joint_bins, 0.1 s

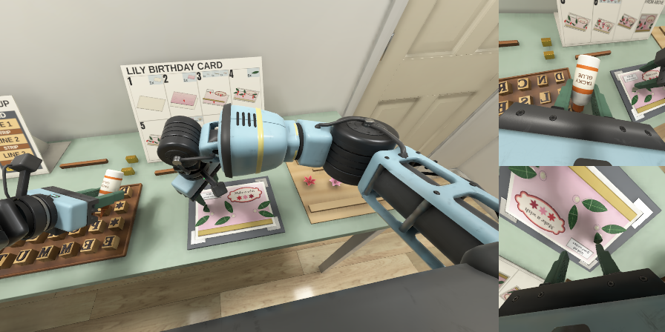R joints 108 3 -87 85 -108 95 33, 494 46 46, 12 -7 -99, -74 66 -14, 51. L joints 96 78 -79 136 46 -47 47, 487 261 109, 67 -33 -66, -43 -90 1, 33. Torso joints 384. Base. Head -10 49. Camera 199 -14 478, 64 -12 -76, -18 -98 0

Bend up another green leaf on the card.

128 131 130 131 133 127 118 119 128 128 128 128 128 128 128 54 128 128 128 128 128 128
